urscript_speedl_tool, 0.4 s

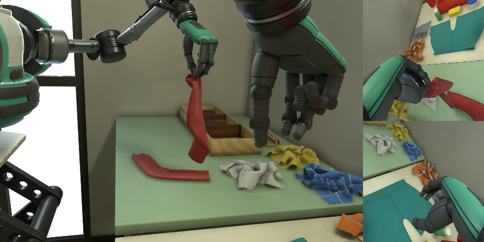R 122 99 339, -1 100 0, 78 0 63, 49, tips 15 15 125, 23 79 126, 6 79 126, -10 40 66, -22 39 59. L 41 75 765, 0 100 -1, -71 1 71, 0, tips 16 -43 122, 24 -55 124, 6 -53 123, -10 -43 56, -22 -42 51. Base. Camera 377, 1 26 97, 100 -4 0

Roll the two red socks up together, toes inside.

speedl(in_tool([0.000, 0.000, 0.000, 0.00, 0.00, 0.00]), a=5) # right
rq_move(124) # right
set_thumb([0.000, 0.000, 0.000]) # right
set_index([0.000, 0.000, 0.000]) # right
set_middle([0.000, 0.000, 0.000]) # right
set_ring([0.000, 0.000, 0.000]) # right
set_little([0.000, 0.000, 0.000]) # right
speedl(in_tool([-0.002, -0.005, 0.003, -0.02, 0.00, 0.07]), a=5) # left
rq_move(255) # left
set_thumb([0.000, 0.000, 0.000]) # left
set_index([0.000, 0.000, 0.000]) # left
set_middle([0.000, 0.000, 0.000]) # left
set_ring([0.000, 0.000, 0.000]) # left
set_little([0.000, 0.000, 0.000]) # left
set_base([0.000, 0.000, 0.000])
